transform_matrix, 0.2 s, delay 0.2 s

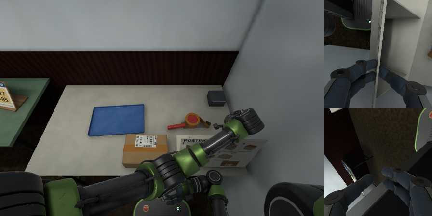R 166 -23 178, -33 75 -57, -9 -63 -77, 14, tips 0 -16 146, 12 15 147, -12 16 147. L 407 -308 312, -17 0 -99, 99 -1 -17, 0, tips 0 7 144, 12 -8 146, -12 -8 145. Base. Head 0 55. Camera 104 -3 1018, 57 0 -82, 0 -100 0
right matrix: 0.941 -0.086 -0.328 0.166 0.204 -0.628 0.751 -0.023 -0.271 -0.773 -0.573 0.178; gripper: 0.014; thumb: 0.000 -0.016 0.146; index: 0.012 0.015 0.147; middle: -0.012 0.016 0.147
left matrix: 0.007 0.985 -0.172 0.407 1.000 -0.006 0.004 -0.308 0.003 -0.172 -0.985 0.312; gripper: 0.000; thumb: 0.000 0.007 0.144; index: 0.012 -0.008 0.146; middle: -0.012 -0.008 0.145
base: 0.000 0.000 0.000
head: 0.001 0.960

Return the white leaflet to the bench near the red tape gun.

right matrix: 0.941 -0.086 -0.327 0.166 0.204 -0.629 0.750 -0.023 -0.270 -0.773 -0.574 0.178; index: 0.012 0.015 0.146; middle: -0.012 0.015 0.146
left matrix: 0.005 0.990 -0.138 0.427 1.000 -0.005 0.005 -0.307 0.004 -0.138 -0.990 0.285; thumb: 0.000 -0.004 0.140; index: 0.012 0.002 0.142; middle: -0.012 0.002 0.141
head: 0.003 0.960
